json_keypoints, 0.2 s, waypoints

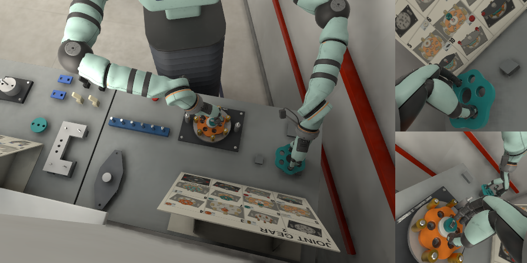R 481 37 70, 0 -1 -100, 33 95 -1, 27, tips 13 19 104, 20 57 106, 6 59 105. L 653 279 53, 0 0 -100, -96 29 0, 27, tips 13 -12 105, 13 -67 106, 5 -36 57. Base. Camera 851 -31 924, -36 2 -93, 14 99 -3
{"right": {"points": [481.0, 39.1, 189.6, 473.0, 15.2, 70.0, 488.3, 59.7, 69.3], "thumb": [12.9, 18.5, 104.3], "index": [20.3, 57.0, 105.8], "middle": [5.7, 59.4, 105.4]}, "left": {"points": [652.5, 278.9, 172.9, 630.5, 285.6, 52.8, 675.5, 271.9, 53.0], "thumb": [12.6, -12.1, 104.6], "index": [13.1, -67.0, 105.5], "middle": [5.1, -36.5, 57.1]}, "base": [0.0, 0.0, 0.000]}

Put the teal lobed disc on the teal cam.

{"right": {"points": [480.9, -2.7, 197.4, 471.6, -21.7, 77.6, 489.6, 14.5, 77.3], "thumb": [12.9, 22.5, 104.3], "index": [20.3, 55.3, 104.8], "middle": [5.8, 55.9, 105.4]}, "left": {"points": [624.9, 241.5, 193.5, 610.6, 247.3, 73.5, 640.0, 235.1, 73.6], "thumb": [13.6, -24.6, 102.6], "index": [13.6, -54.5, 103.5], "middle": [5.1, -37.5, 55.6]}}
